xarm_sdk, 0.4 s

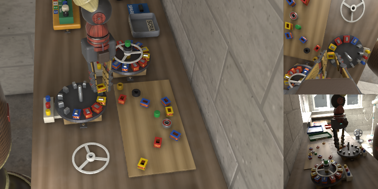R 499 -23 97, 0 -1 -100, -98 -18 0, 27. Camera 356 -916 984, 21 66 -72, 96 -26 4
arm.set_servo_cartesian([499.2, -22.7, 97.3, 180.0, -0.4, -79.9])
arm.set_gripper_position(177)

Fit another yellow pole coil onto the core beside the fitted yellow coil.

arm.set_servo_cartesian([497.5, -14.1, 94.9, 180.0, 0.0, -79.9])
arm.set_gripper_position(139)
